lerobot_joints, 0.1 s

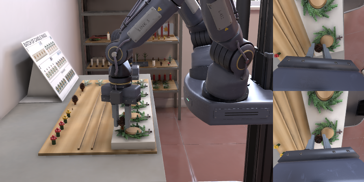R joints -47 55 -16 93 -4 46 132, 420 60 70, -1 -1 -100, -100 5 0, 26. L joints 30 29 18 108 -40 46 -96, 421 321 70, 0 -1 -100, -94 35 0, 26. Torso joints 451. Base. Camera 373 1279 459, 0 -96 -29, -100 0 -2
{"right_j1.pos": -47.0, "right_j2.pos": 54.8, "right_j3.pos": -16.3, "right_j4.pos": 93.4, "right_j5.pos": -4.4, "right_j6.pos": 45.5, "right_j7.pos": 132.2, "right_grip.pos": 24, "left_j1.pos": 30.0, "left_j2.pos": 29.4, "left_j3.pos": 18.0, "left_j4.pos": 108.3, "left_j5.pos": -40.2, "left_j6.pos": 46.1, "left_j7.pos": -96.0, "left_grip.pos": 24, "t1.pos": 451.3, "forward.pos": 0.0, "left.pos": 0.0, "turn_left.pos": 0.0}

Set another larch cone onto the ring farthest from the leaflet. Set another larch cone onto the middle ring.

{"right_j1.pos": -49.3, "right_j2.pos": 55.5, "right_j3.pos": -19.6, "right_j4.pos": 93.4, "right_j5.pos": -0.8, "right_j6.pos": 45.3, "right_j7.pos": 141.8, "right_grip.pos": 21, "left_j1.pos": 32.8, "left_j2.pos": 30.1, "left_j3.pos": 21.7, "left_j4.pos": 108.1, "left_j5.pos": -42.6, "left_j6.pos": 47.3, "left_j7.pos": -106.4, "left_grip.pos": 21, "t1.pos": 450.2, "forward.pos": 0.1, "left.pos": -0.1, "turn_left.pos": 0.0}
